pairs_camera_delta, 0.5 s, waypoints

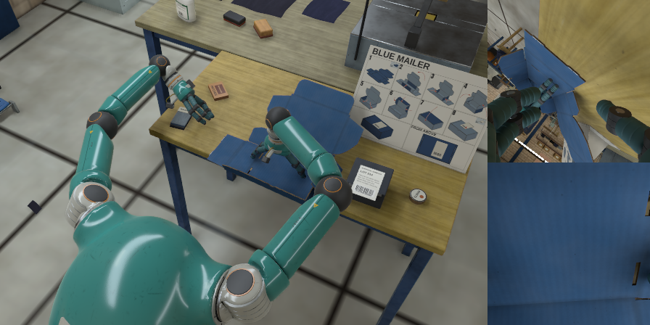R 113 8 1517, 6 57 82, -85 -40 34, 126, tips 0 -91 136, 12 88 138, -12 87 139. L -124 -158 1582, 68 73 8, 18 -28 94, 57, tips 0 38 145, 12 -37 147, -12 -37 147. Base. Camera 1976, -1 -64 -77

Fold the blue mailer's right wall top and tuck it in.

R: position x=-58 y=-9 z=+20 rotation rx=-0.9 ry=+0.2 rz=-0.8 thumb thumb_x=+0 thumb_y=+6 thumb_z=+3 index index_x=+0 index_y=-2 index_z=+2 middle middle_x=+0 middle_y=+0 middle_z=+0 | L: position x=+0 y=+0 z=+1 rotation rx=+0.0 ry=-0.1 rz=-0.1 grip=+1 thumb thumb_x=+0 thumb_y=+0 thumb_z=+0 index index_x=+0 index_y=+0 index_z=+0 middle middle_x=+0 middle_y=+0 middle_z=+0 | base forward=+0 left=+0 turn_left=+0.0
